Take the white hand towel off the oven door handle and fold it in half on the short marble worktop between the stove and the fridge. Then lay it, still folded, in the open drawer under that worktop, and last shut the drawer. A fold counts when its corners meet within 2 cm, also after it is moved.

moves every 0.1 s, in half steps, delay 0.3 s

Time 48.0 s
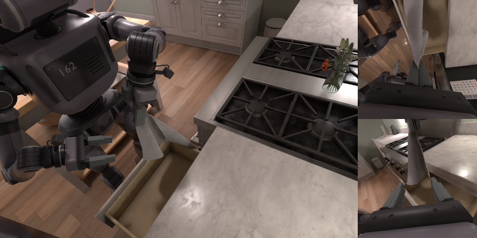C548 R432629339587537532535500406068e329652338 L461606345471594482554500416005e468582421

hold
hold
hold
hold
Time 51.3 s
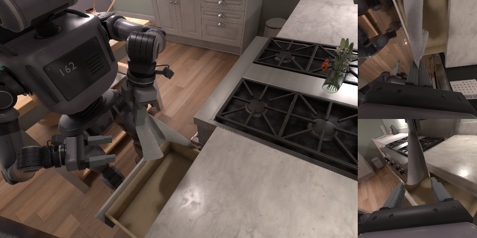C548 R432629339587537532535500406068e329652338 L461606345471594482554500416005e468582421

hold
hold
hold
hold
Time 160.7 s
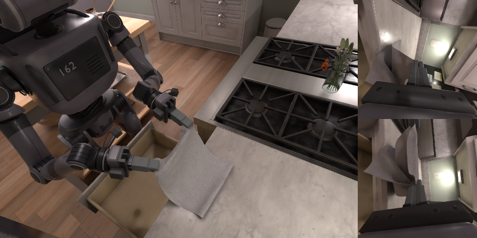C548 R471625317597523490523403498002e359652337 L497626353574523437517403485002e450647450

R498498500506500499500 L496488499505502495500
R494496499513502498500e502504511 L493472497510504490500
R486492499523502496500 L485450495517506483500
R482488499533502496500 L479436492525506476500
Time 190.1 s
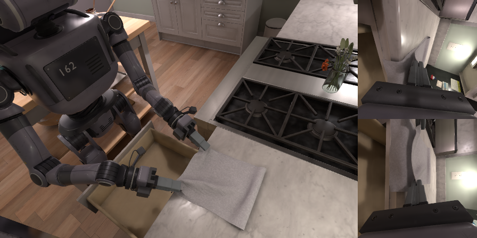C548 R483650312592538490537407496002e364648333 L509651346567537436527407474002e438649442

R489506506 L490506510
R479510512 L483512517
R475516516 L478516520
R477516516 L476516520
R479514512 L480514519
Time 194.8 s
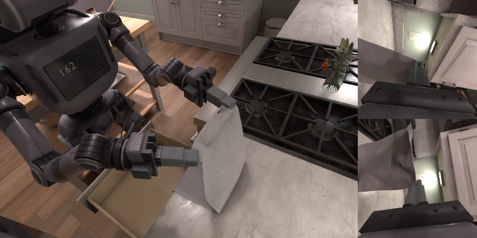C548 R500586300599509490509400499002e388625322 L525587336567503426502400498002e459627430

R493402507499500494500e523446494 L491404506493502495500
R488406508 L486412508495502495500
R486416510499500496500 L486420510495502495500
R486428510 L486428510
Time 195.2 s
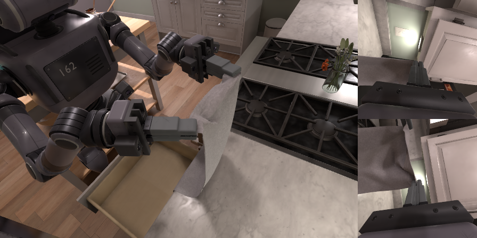C548 R500562300599503490503400500002e395612320 L526564336566496425497400504002e465615426

R486440508 L486440508498502498500
R488450508500500498500 L488452508
R491466504 L493468507
R495480503 L495480505
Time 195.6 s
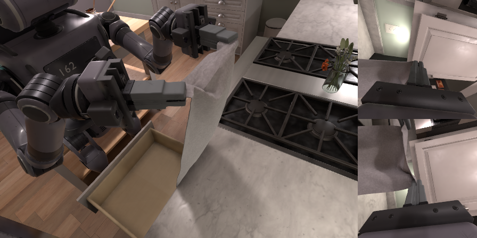C548 R497545302600501490501400500002e398602319 L523547338565492424495400506002e467606424

R498490502 L498490502
hold
hold
hold
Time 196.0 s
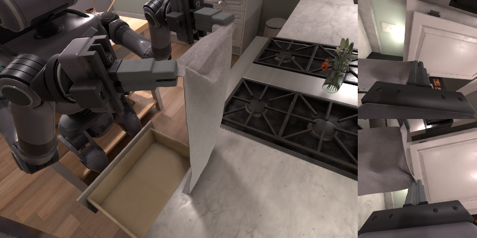C548 R495538303600500490500400500002e398596318 L521541339564492424495400506002e468601423

hold
hold
hold
hold
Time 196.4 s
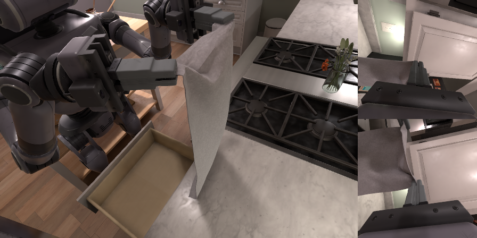C548 R496538303600500490500400500002e399596318 L521541339564492424495400507002e468601423

hold
hold
hold
hold
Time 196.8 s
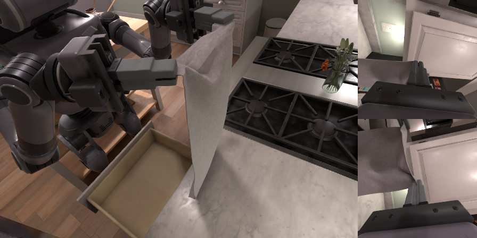C548 R496538303600500490500400500002e399596318 L521541339564492424495400507002e468601423

hold
hold
hold
hold
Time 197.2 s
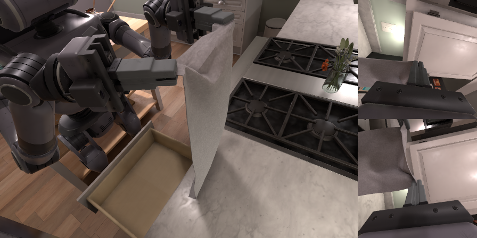C548 R496538303600500490500400500002e399596318 L521541339564492424495400507002e468601423

R495490503 L495490503e493498493
R491480506 L491480506498500498500e494494491
R479468512e506486503 L479470512e499492496
R472462517 L472464519
R463468526 L462468528498500500500
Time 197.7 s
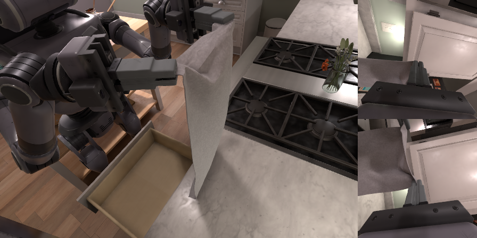C548 R495538304600500490500400500002e399596318 L521540339564492424495400506002e468601423

R454480528 L455480532
R451490532 L453492532
R453498532 L453498532
R458506529 L458506531
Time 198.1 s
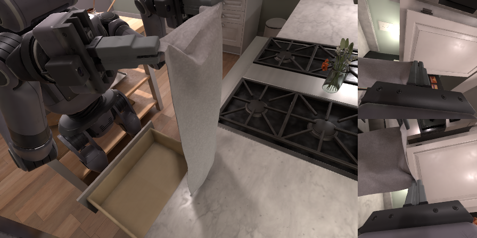C548 R490531307600500490500400500002e399593318 L515533343564490424494400507002e468599422

R463514524e494522499 L465514526
R474522518 L476522518
R483530513 L486528512
R493534505 L493532505
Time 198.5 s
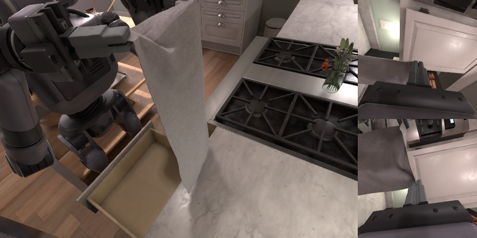C548 R480530314599500490500400500002e396596315 L505533350564490424493401508002e467603423

R498532502 L498532502500500502500
R500524500 L500524500
R500516500 L500516498502500500500
L500506500
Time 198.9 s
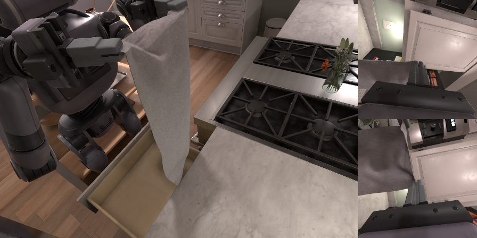C548 R475536317600500490500400500002e394603315 L501538352564490424494400507002e466609424

hold
hold
L500500500
R500500500
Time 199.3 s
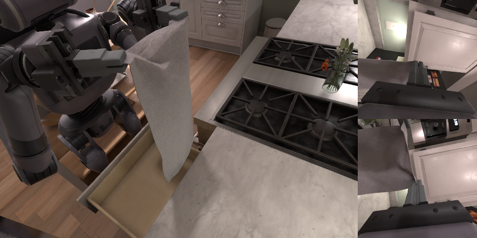C548 R475540317600500490500400500002e393606315 L501542352564491424494400507002e466612425

hold
hold
hold
hold
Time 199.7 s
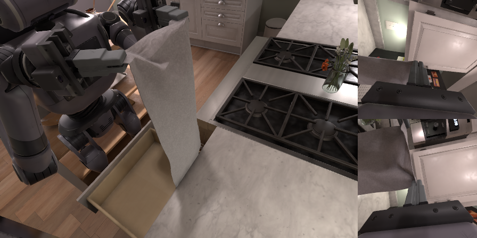C548 R475540317600500490500400500002e393606315 L501542352564491424494400506002e466612425

hold
hold
L500500500
hold
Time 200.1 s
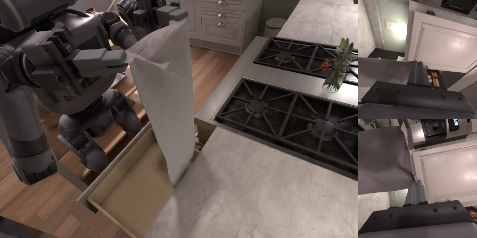C548 R475540317600500490500400500002e393606315 L501542352564491424494400506002e466612425

hold
hold
hold
hold
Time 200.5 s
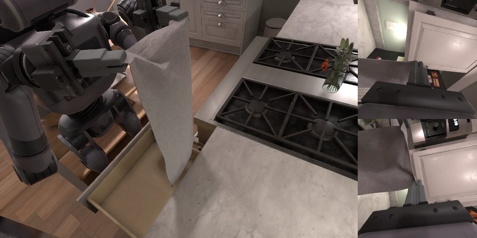C548 R475540317600500490500400500002e393606315 L501542352564491424494400506002e466612425

hold
hold
hold
hold
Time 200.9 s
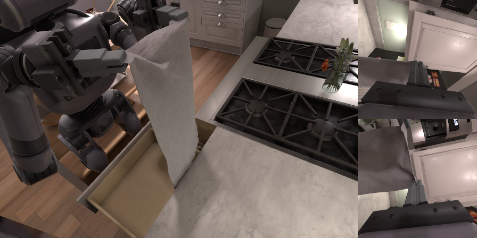C548 R475540317600500490500400500002e393606315 L501542352564491424494400506002e466612425

hold
hold
hold
hold
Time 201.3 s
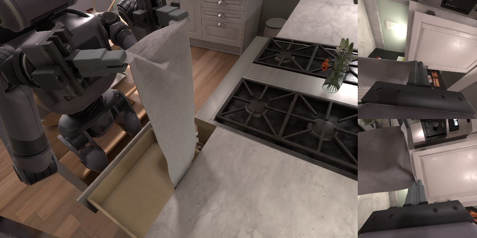C548 R475540317600500490500400500002e393606315 L501542352564491424494400506002e466612425

hold
hold
hold
hold
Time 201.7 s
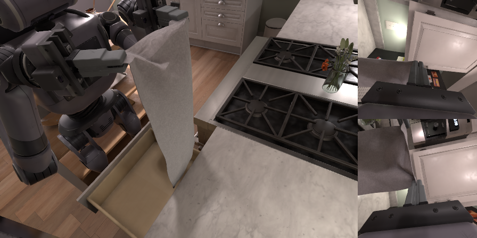C548 R475540317600500490500400500002e393606315 L501542352564491424494400506002e466612425

hold
hold
hold
hold
